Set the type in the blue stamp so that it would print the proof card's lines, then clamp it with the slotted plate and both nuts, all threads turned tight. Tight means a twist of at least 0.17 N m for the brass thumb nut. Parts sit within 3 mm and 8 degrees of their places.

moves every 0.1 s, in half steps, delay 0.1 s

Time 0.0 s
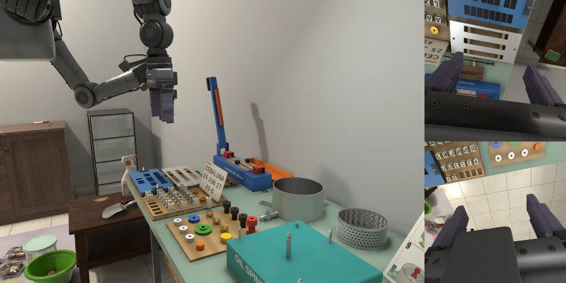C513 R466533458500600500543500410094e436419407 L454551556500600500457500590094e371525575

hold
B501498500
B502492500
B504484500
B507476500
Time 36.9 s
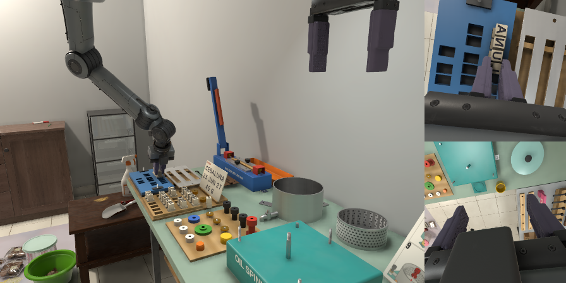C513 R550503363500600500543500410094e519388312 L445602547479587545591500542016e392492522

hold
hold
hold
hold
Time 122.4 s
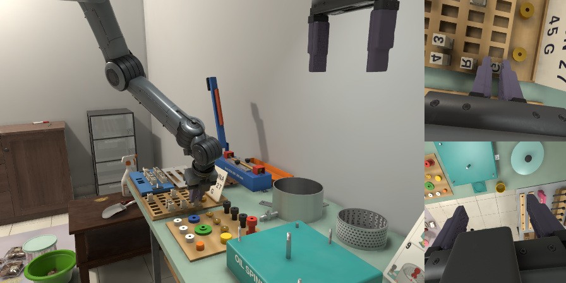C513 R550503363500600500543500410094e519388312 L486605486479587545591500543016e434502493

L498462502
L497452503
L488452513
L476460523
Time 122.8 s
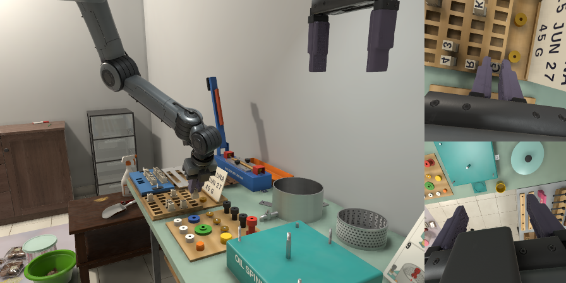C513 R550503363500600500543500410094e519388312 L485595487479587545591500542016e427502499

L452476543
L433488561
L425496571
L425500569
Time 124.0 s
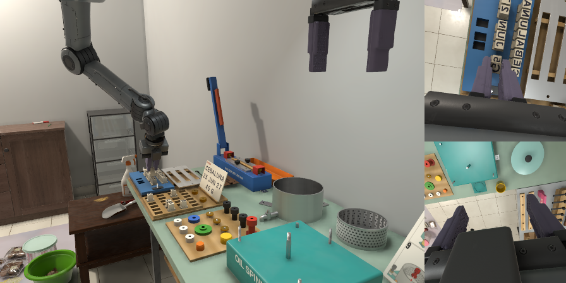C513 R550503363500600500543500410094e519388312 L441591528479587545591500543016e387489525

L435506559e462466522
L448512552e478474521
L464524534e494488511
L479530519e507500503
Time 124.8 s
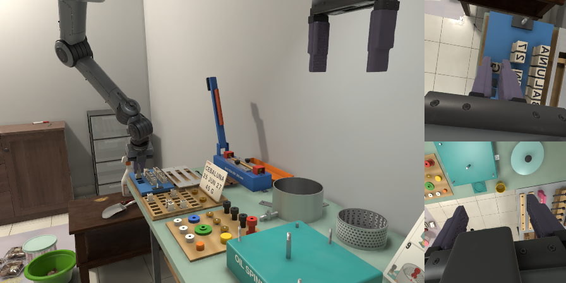C513 R550503363500600500543500410094e519388312 L425599542479587545590500543016e380482530

L500500500
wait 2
L502504500
L502510500
L500510498
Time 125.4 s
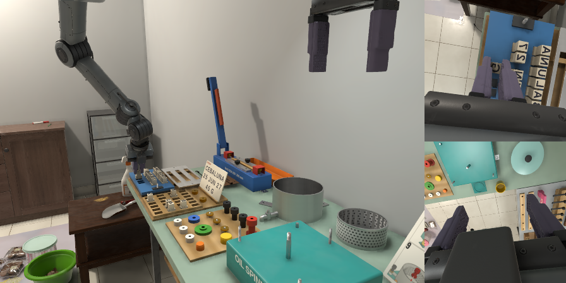C513 R550503363500600500543500410094e519388312 L425599542479587545590500543016e380482530

L500508498
L500508500
L500508500
L500506500
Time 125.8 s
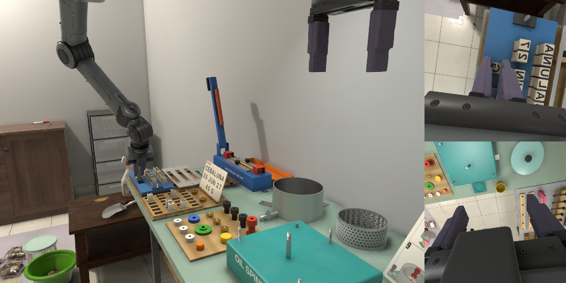C513 R550503363500600500543500410094e519388312 L425601542479587545591500543016e382483529

L500502500500500500511
L500502500
hold
hold
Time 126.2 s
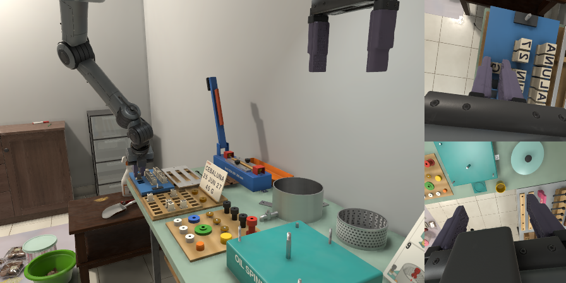C513 R550503363500600500543500410094e519388312 L425602542479587545591500543016e382484529

hold
hold
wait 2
L500484500
L502470498
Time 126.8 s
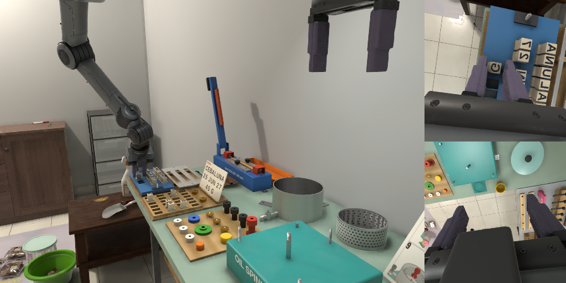C513 R550503363500600500543500410094e519388312 L425602542479587545590500543027e382484529

L504470489
L511476473
L522484450
L532492430
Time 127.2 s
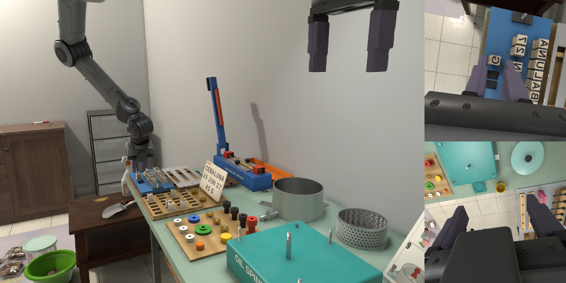C513 R550503363500600500543500410094e519388312 L427596538479587545591500542027e379482530

L536496419
L536498421
L535500423
L536500421
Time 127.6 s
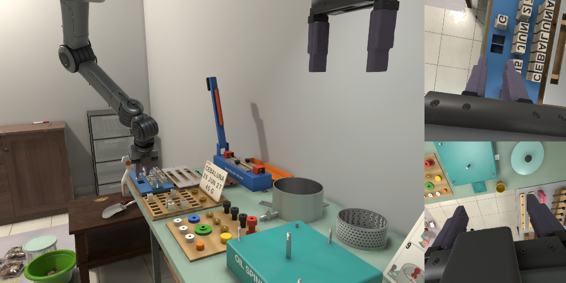C513 R550503363500600500543500410094e519388312 L435595520479587545590500543027e384487526

L536500421
L535504423
L531514432
L525526444
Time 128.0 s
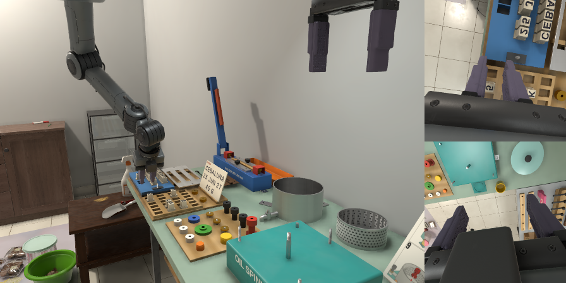C513 R550503363500600500543500410094e519388312 L443596503479587545591500542027e393493520

L517526464
L508520480
L503512493
hold
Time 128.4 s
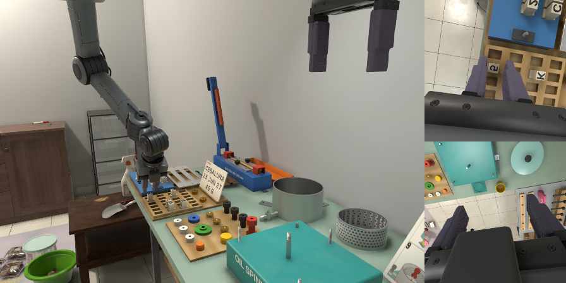C513 R550503363500600500543500410094e519388312 L446601496479586545591500543027e400498514

hold
hold
L500510500
L500522500
L500522500
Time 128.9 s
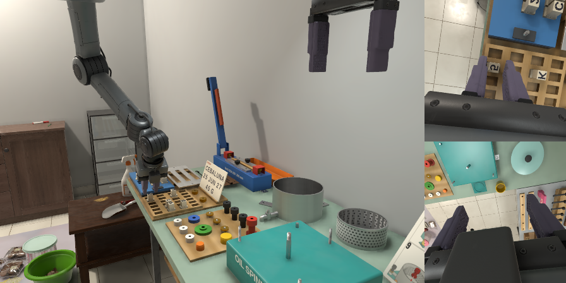C513 R550503363500600500543500410094e519388312 L446603496479587545591500543027e401498513

L500514500
L500506502
L500502500
hold
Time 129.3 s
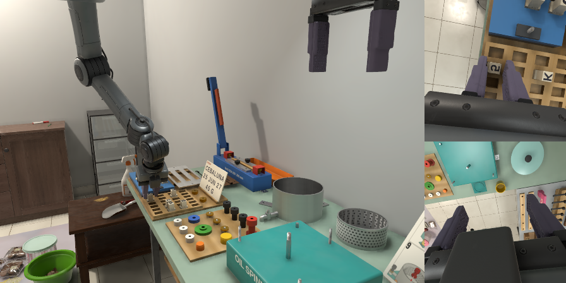C513 R550503363500600500543500410094e519388312 L446605496479587545590500543027e402499512

L500500500500500500483
hold
hold
hold
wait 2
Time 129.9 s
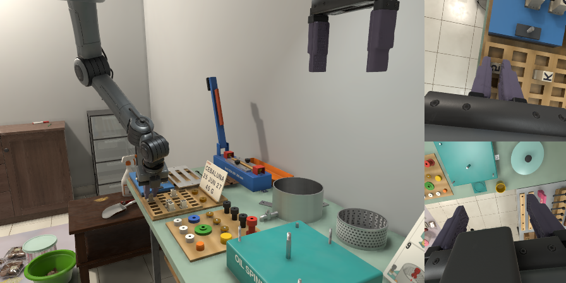C513 R550503363500600500543500410094e519388312 L446605496479587545590500543016e402499512

L500494500
L500482500
L500468500
L500456500
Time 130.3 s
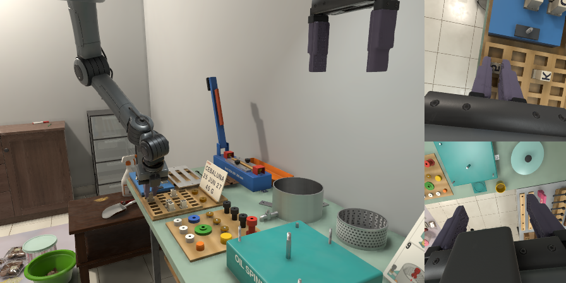C513 R550503363500600500543500410094e519388312 L446603496479587545591500542016e400498514

L497452507
L490456521
L482466541
L470482563
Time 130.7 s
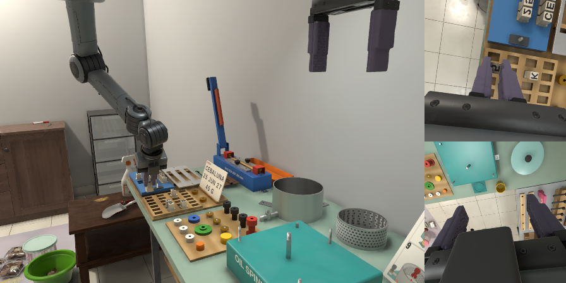C513 R550503363500600500543500410094e519388312 L445594498479587545590500543016e396496517

L465494577
L462498582
L464500581
L464500581
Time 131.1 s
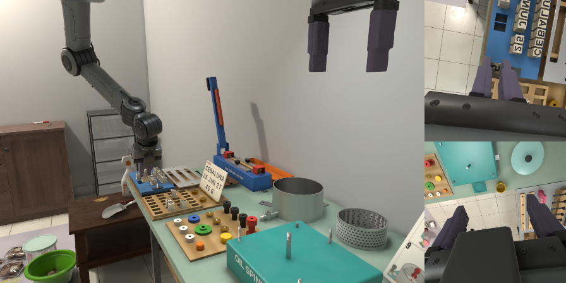C513 R550503363500600500543500410094e519388312 L438591514479587545590500543016e386489524

L465504577
L469508568
L478518550
L486528532
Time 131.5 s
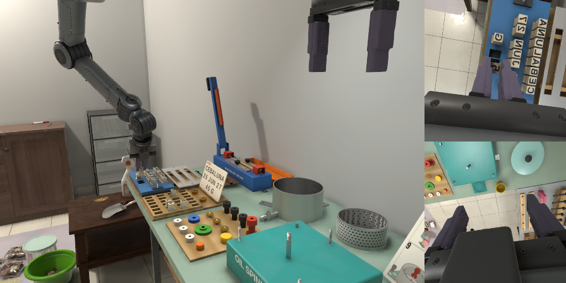C513 R550503363500600500543500410094e519388312 L430593532479587545590500543016e379483528

L494530518
L498526509
L498518502
hold
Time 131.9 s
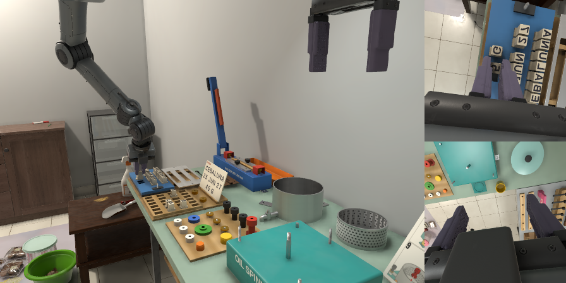C513 R550503363500600500543500410094e519388312 L428598535479587545590500543016e381484528

hold
hold
L500500500
L500504500
L500510500
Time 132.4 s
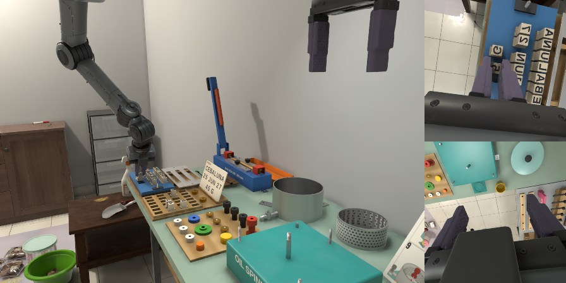C513 R550503363500600500543500410094e519388312 L428599535479587545590500543016e382484528

L502510498
L502508500
L500508500
L500508500
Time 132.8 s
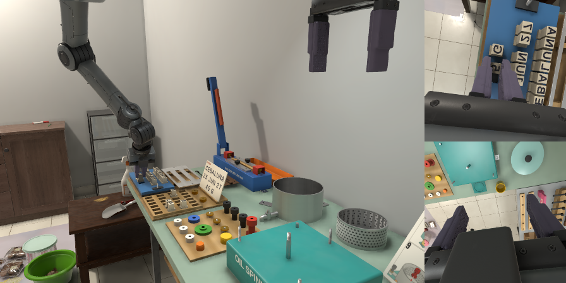C513 R550503363500600500543500410094e519388312 L428601535479587545591500542016e383485527

hold
L500502500500498500511
L500502500
hold
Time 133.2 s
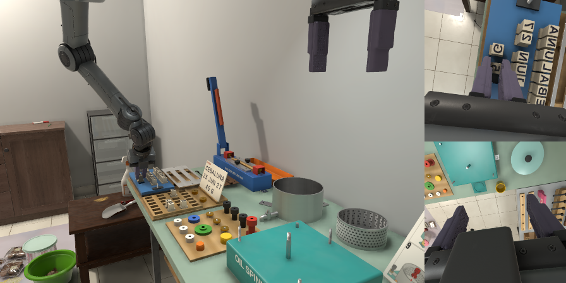C513 R550503363500600500543500410094e519388312 L428602535478587545590500543016e384486527

hold
hold
hold
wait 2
L500486500
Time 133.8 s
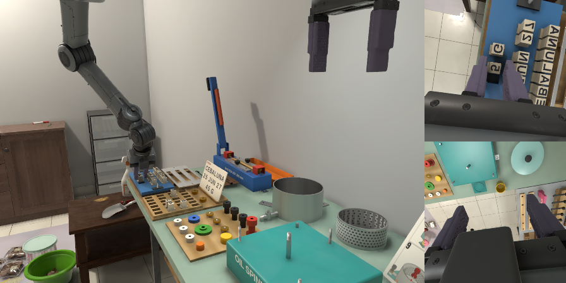C513 R550503363500600500543500410094e519388312 L428602535478587545590500543027e384486527

L502470498
L508468488
L519476472
L535486445
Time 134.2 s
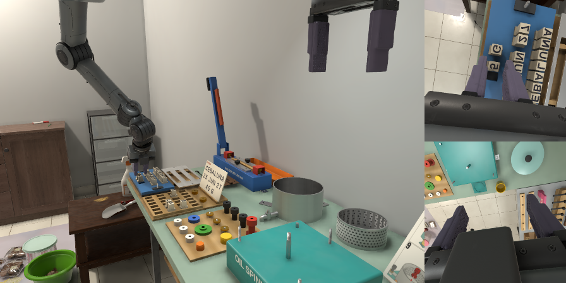C513 R550503363500600500543500410094e519388312 L429597534478587545590500543027e381484528

L550492426
L556496415
L556498415
L556500417
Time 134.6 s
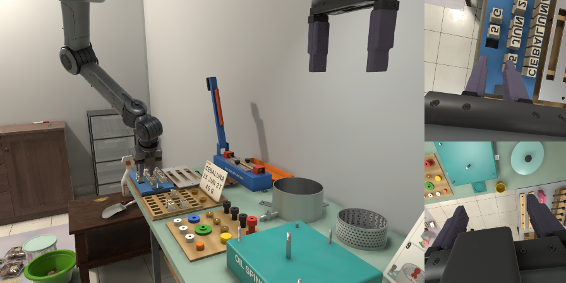C513 R550503363500600500543500410094e519388312 L439595519478587545590500543027e387490523

L556500417
L556500415
L556500415
L556500415
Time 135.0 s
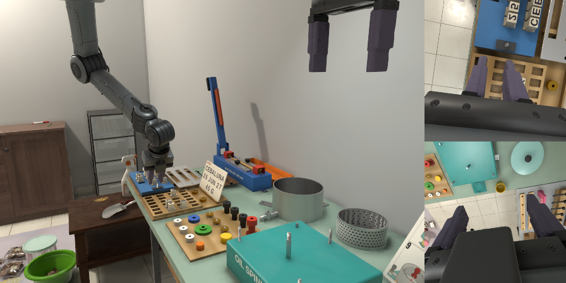C513 R550503363500600500543500410094e519388312 L451595501478587545590500543027e399497515

L556502417
L550514426
L541524440
L525526462
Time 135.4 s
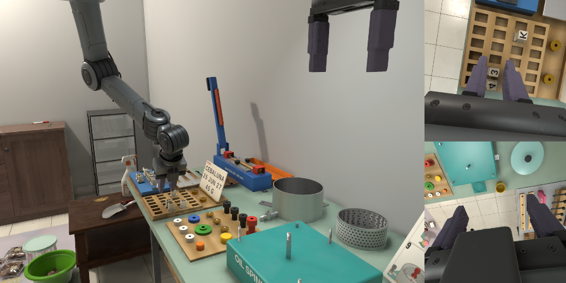C513 R550503363500600500543500410094e519388312 L463596483478586545590500543027e412502503

L510520481
L503512493
L502504498
hold
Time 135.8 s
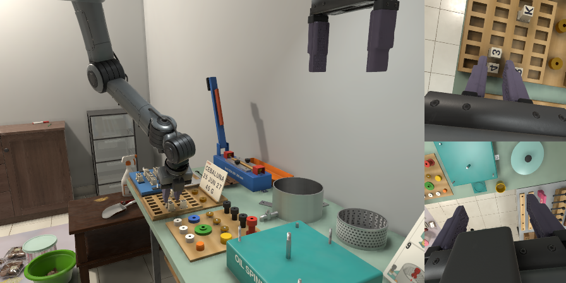C513 R550503363500600500543500410094e519388312 L467601477478586545590500543027e418504498

hold
hold
hold
L498510500
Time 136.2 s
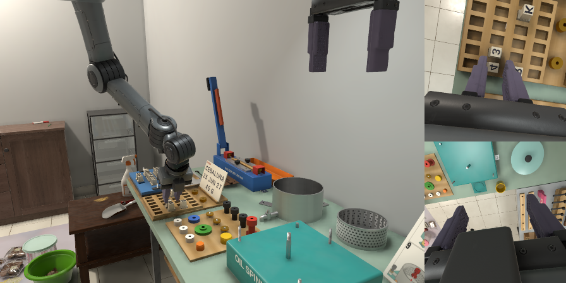C513 R550503363500600500543500410094e519388312 L467601477478587545590500543027e418504498

L498522500
L500522500
L502514500
hold
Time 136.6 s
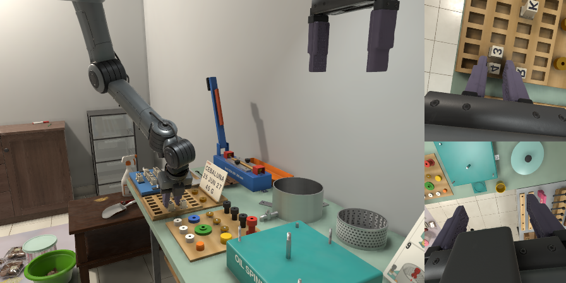C513 R550503363500600500543500410094e519388312 L466605477478586545590500543027e419504496

L500502498
L500502500500502500483
hold
hold
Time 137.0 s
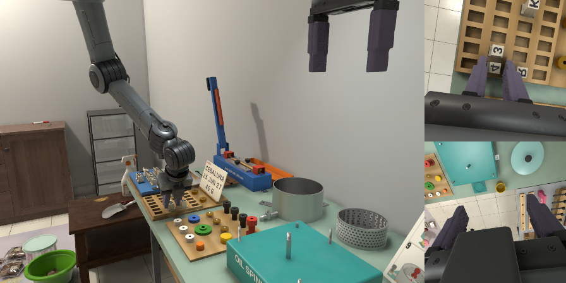C513 R550503363500600500543500410094e519388312 L467605477479587545591500542027e420504496

hold
hold
hold
L500498500
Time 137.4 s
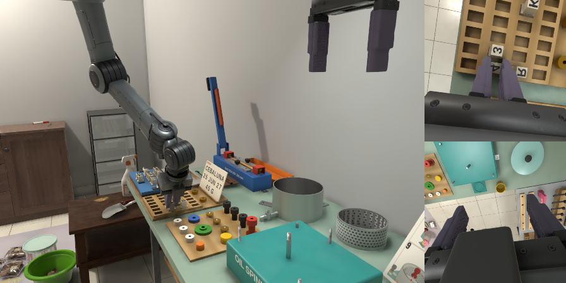C513 R550503363500600500543500410094e519388312 L467605477479587545591500542016e420504496

L498488500
L498476500
L500462500
L500452502
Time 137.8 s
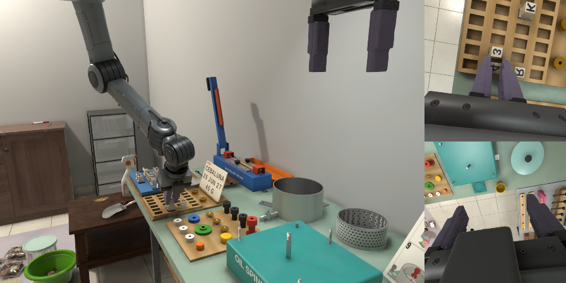C513 R550503363500600500543500410094e519388312 L466602477479587545591500542016e418504497

L492452512
L483460526500500500500
L468474550
L453488569
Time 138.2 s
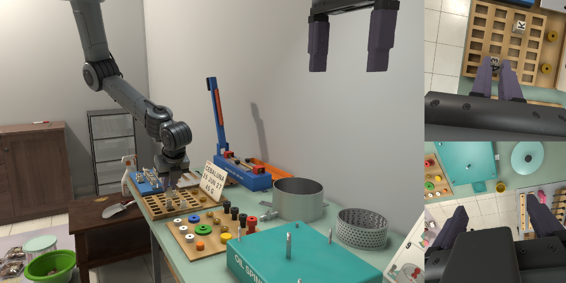C513 R550503363500600500543500410094e519388312 L464592481479587545591500543016e412503503

L447496577
L449500576
L449502576
L449502578
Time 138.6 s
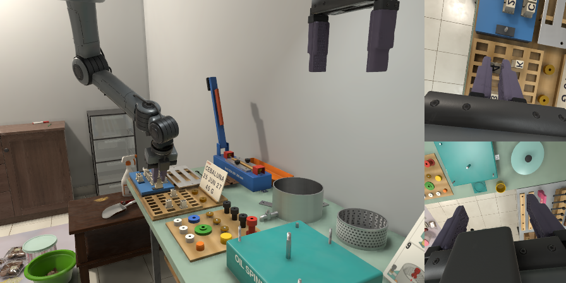C513 R550503363500600500543500410094e519388312 L453591498479587545590500543016e400498514

L449500578
L449500576
L449500576
L450502574
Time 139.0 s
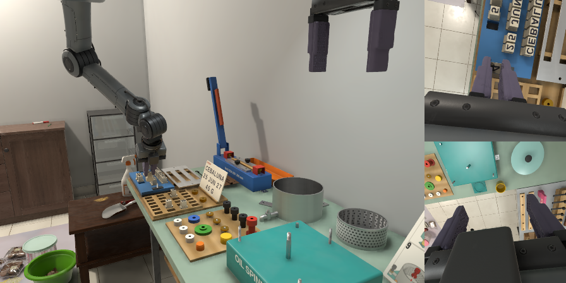C513 R550503363500600500543500410094e519388312 L440591517479587545591500543016e386489524

L455506567
L463512555e471482508
L475522538e488494501
L484532522
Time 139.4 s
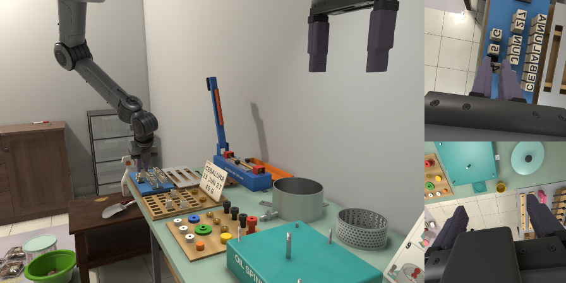C513 R550503363500600500543500410094e519388312 L432593529479587545590500543016e380485526

L494530511
L497522505
L498512500
hold
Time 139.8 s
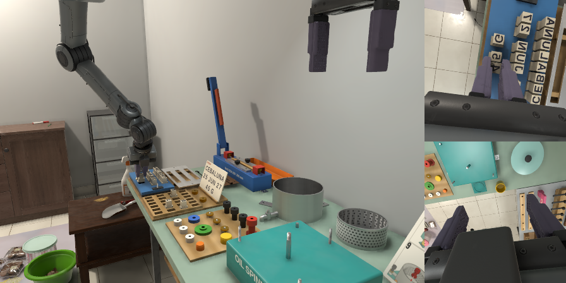C513 R550503363500600500543500410094e519388312 L430599531479587545591500543016e382486526

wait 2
L500504500
L502508500
L502510498
L500510498
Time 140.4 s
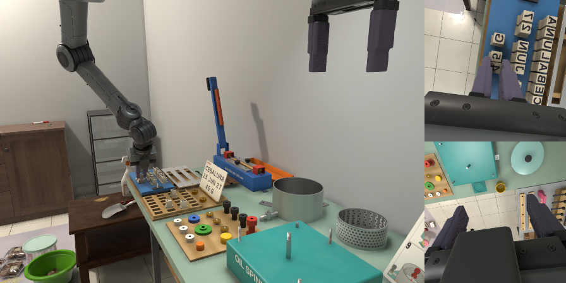C513 R550503363500600500543500410094e519388312 L431600531479587545590500543016e383487525

L500508500
L500506500
L500504500
L500504500500500500511
